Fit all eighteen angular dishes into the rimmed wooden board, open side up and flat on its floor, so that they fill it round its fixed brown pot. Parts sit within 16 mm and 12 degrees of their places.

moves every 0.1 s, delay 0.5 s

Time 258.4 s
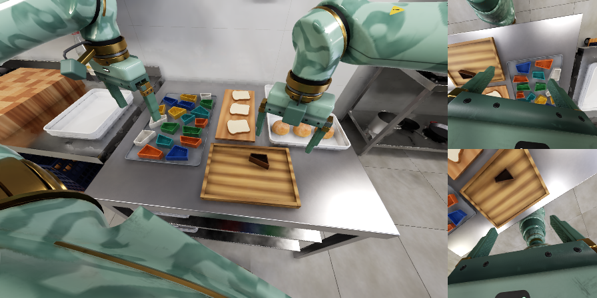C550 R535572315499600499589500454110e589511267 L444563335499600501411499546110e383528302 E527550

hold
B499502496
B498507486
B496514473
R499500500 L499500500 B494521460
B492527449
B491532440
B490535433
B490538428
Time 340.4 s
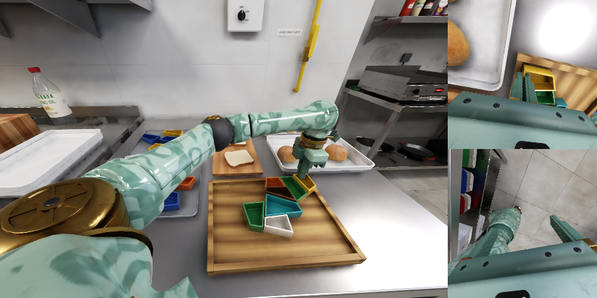C534 R599557203499600500564500423110e594518132 L566598350500600498507498400003e495550341 E550534

hold
L500499500
hold
hold
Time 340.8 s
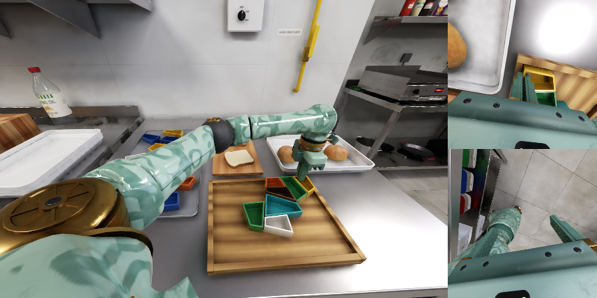C534 R599557203499600500564500423110e594518132 L566600350500600498507498400003e495551341 E550534

hold
L499500500500500500510
L499500500500500500508
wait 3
L500497499
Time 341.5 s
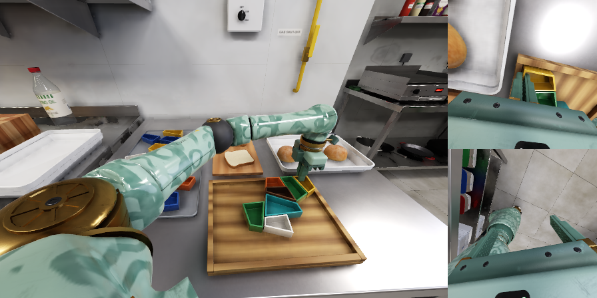C534 R599557203499600500564500423110e594518132 L567600350500600498507498400009e495551341 E550534

L500494500
L499487500
L499480500500500500504
L499480500
L500485499
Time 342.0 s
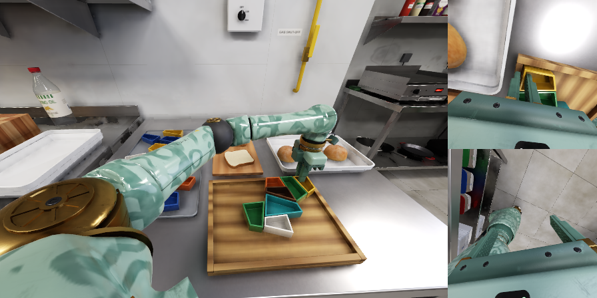C534 R599557203499600500564500423110e594518132 L566599350500600498507498400011e495551341 E550534

L500492500
hold
hold
hold
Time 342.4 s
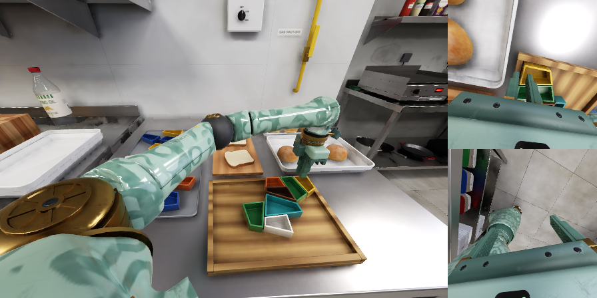C534 R599557203499600500564500423110e594518132 L566593350500600498507498400015e495547341 E550534

B495500506
B483500521
B469500538
B458499552
B451498560
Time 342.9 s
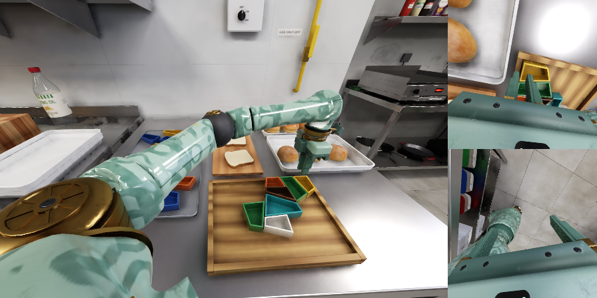C534 R599557203499600500564500423110e594518132 L566591350500600498507498400015e495546341 E550534

B449498563
B451498559
B459499549
B471500535
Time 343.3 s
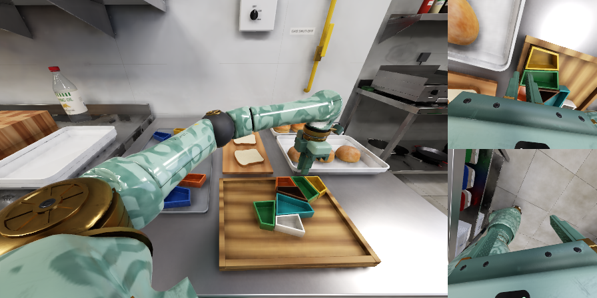C534 R599557203499600500564500423110e593518133 L566591350500600498507498400015e490546339 E550534

B486500518
hold
hold
hold
